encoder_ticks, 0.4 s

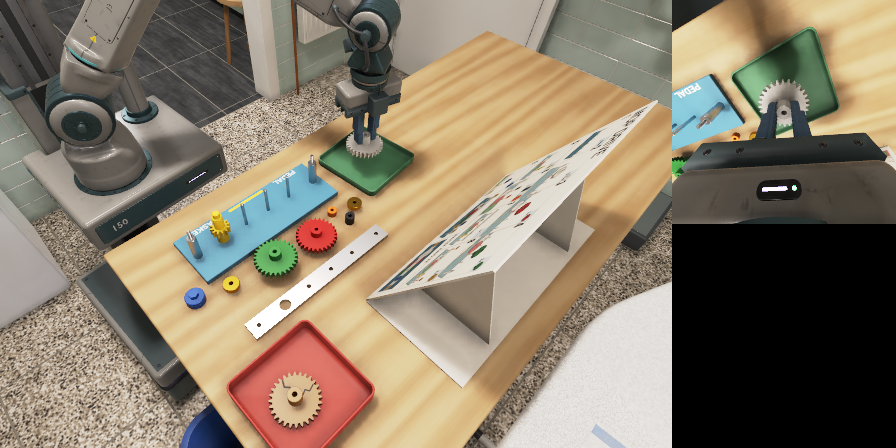R joints -64 35 -38 86 23 67 43, 488 353 79, -1 2 -100, 36 93 1, 19. Torso joints 421. Base. Camera 885 -177 617, -41 47 -78, 74 68 1
1317,2442,1617,3027,2314,2812,2539,19,421,0,0,2048

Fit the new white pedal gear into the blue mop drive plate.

1309,2320,1571,3136,2256,2811,2524,0,421,0,0,2048
